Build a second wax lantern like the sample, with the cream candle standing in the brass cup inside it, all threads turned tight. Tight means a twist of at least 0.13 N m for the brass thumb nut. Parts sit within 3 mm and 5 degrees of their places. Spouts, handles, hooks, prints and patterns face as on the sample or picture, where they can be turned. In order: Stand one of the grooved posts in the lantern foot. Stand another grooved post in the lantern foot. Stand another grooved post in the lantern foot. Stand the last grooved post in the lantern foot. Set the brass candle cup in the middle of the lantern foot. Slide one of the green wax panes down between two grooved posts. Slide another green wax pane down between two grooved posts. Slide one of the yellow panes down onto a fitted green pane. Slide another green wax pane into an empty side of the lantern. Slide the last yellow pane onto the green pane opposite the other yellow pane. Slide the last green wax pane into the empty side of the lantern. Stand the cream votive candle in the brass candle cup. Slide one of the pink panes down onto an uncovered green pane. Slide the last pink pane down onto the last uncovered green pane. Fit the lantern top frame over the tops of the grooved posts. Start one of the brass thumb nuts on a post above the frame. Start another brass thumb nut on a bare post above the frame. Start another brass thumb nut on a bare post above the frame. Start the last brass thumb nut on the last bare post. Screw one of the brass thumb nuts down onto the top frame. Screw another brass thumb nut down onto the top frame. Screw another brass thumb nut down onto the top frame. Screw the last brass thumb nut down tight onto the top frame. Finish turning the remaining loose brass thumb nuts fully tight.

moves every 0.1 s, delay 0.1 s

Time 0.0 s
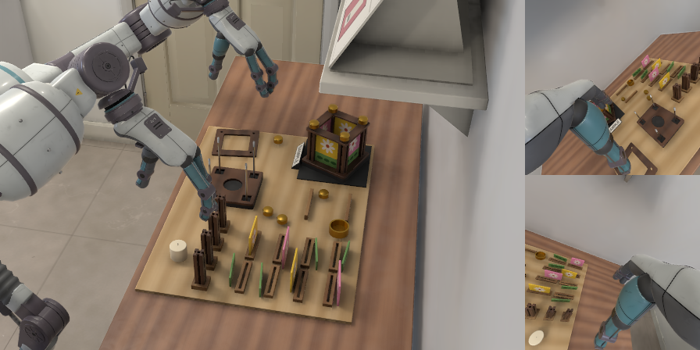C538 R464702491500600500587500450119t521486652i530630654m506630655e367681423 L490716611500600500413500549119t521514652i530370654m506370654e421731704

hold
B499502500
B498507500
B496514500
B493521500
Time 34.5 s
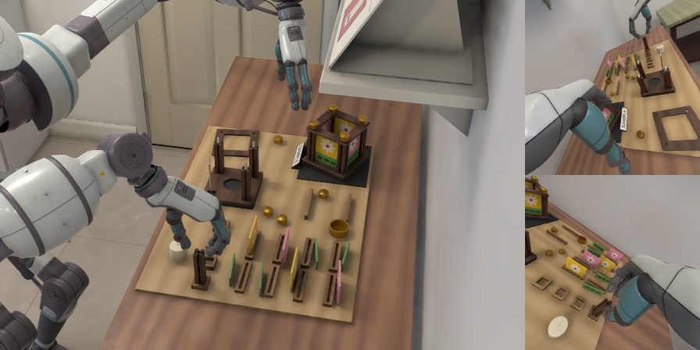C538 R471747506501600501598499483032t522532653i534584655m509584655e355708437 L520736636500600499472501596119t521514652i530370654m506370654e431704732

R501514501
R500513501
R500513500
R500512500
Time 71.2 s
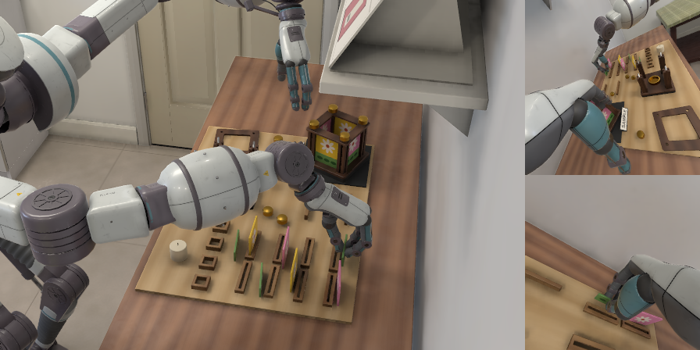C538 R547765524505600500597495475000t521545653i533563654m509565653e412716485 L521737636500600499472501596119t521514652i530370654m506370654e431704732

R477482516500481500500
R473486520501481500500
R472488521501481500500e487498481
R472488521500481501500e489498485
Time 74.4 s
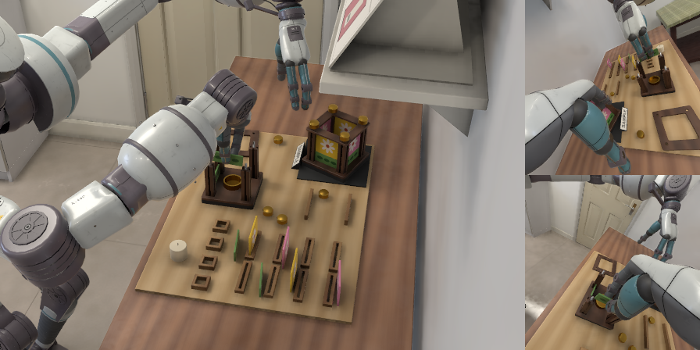C538 R483742574489599499525503597000t521545653i533563654m509565653e407720476 L520736636500600499472501596119t521514652i530370654m506370654e432705732

R501504499
R502503500
R502502500
R501503500
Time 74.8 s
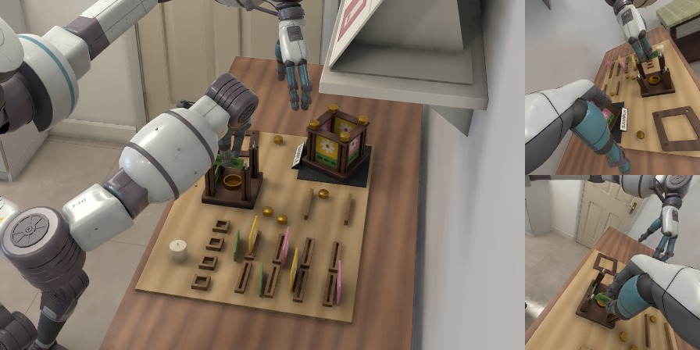C538 R484744573489599499525503597000t521545653i533563654m509565653e407721476 L520736635500600499472501596119t521514652i530370654m506370654e432705732

R500503500500500499500
R499504500500500498500
R498505500499500496500
R496506501498500494500e492497491
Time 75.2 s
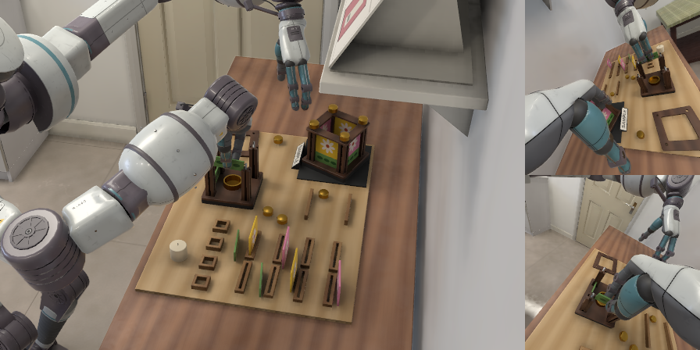C538 R484745573491600499525503597000t521545653i533563654m509565653e407722476 L520736635500600499472501596119t521514652i530370654m506370654e432705732

R496505501499500494500
hold
R500501499500500499500t502516495i498492497
hold
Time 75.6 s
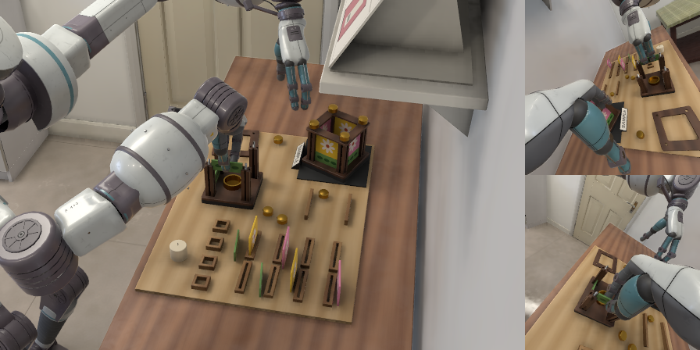C538 R483747573497600498525503597000t521545653i533563654m509565653e405722473 L520736636500600499472501596119t521514652i530370654m506370654e431704732

hold
R499509501
R499519500
R500526500
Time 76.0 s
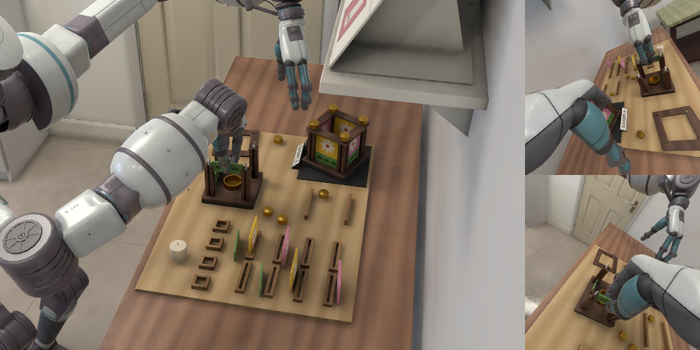C538 R483750573498600497525503597000t521545653i533563654m509565653e405722473 L520736636500600499472501596119t521514652i530370654m506370654e431704732

R501527500
R500528500e498513496
R500526500
R500520500
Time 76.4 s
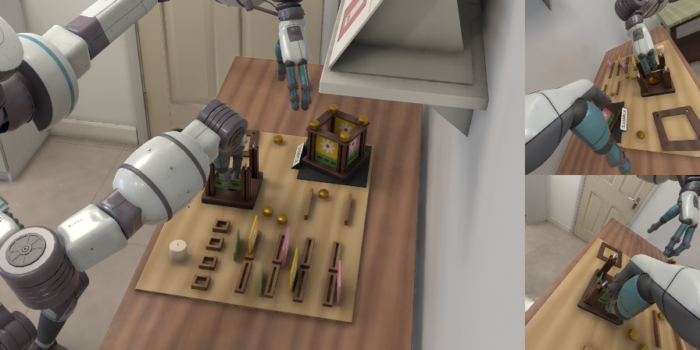C538 R483761573497600497525503597000t521545653i533563654m509565653e404729471 L520737635500600499472501596119t521514652i530370654m506370654e431704732

R500512500t502512497i499494498m500495498
R500506500t501504499i500498499m500498499
Rt500499500i500501500m500501500
hold
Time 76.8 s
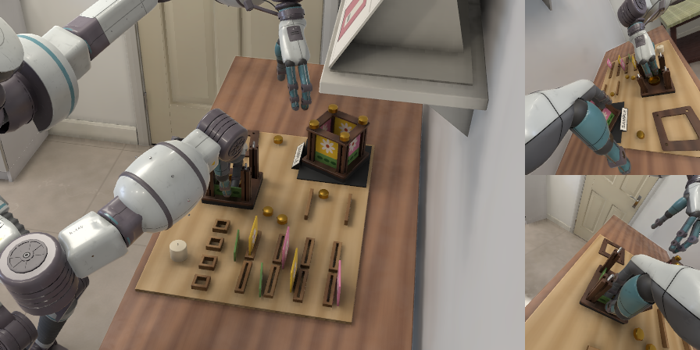C538 R483766573498600498525503597000t521544654i533563654m509565653e404732471 L520736636500600499472501596119t521514652i530370654m506370654e431705732

Ri500501500m500501500
Rt500500499i500501500m500501500
Rt500497500i500503500m500504500
Rt500495500i500505500m500505500
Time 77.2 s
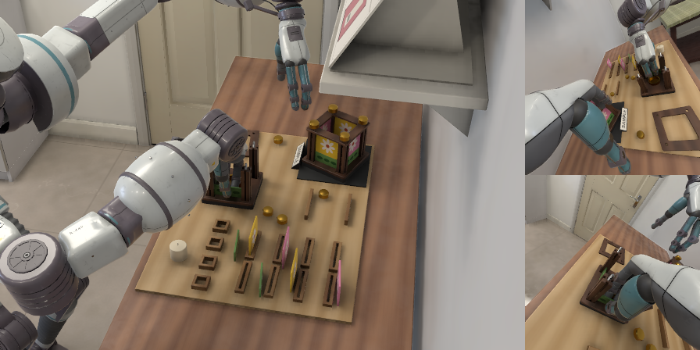C538 R483766573498600497525503597003t521542653i533565654m509567653e404732471 L520736636500600499472501596119t521514652i530370654m506370654e431705732

Rt500496500
Rt500499500i500504500m500504501
R500500500t500502500
R500499500m500503501
R500498499i500503501m500503501
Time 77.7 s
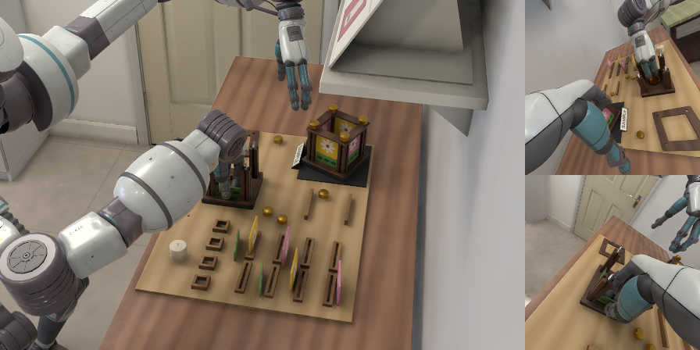C538 R483766573498600498525503597011t521539653i533569653m509571653e404732471 L520736635500600499472501596119t521514652i530370654m506370654e432705732

R500498499
hold
Ri500499500
Ri500499500
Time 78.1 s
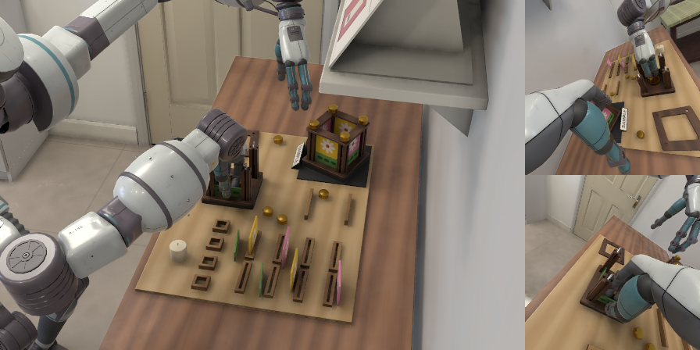C538 R483765573498600498525503597012t521540653i533572654m509573654e404732471 L520736636500600499472501596119t521514652i530370654m506370654e431705732

R500498501
R500490501
R500480500500502500500m499500500
R500472500500508500500t500501500i500502500m500499500e496479497
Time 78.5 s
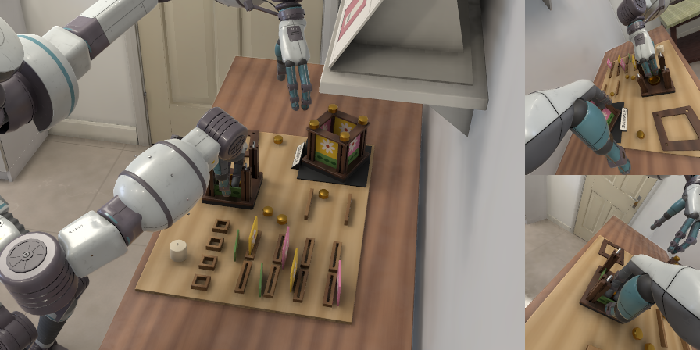C538 R483764573498600498525503597011t521540653i533571654m509574654e404731471 L520736635500600499472501596119t521514652i530370654m506370654e431705732

R499468499500514499500i501503500m501500500e493472494
R499467499501518499500e491472492
R500470498501519499500
R502473496501519499500
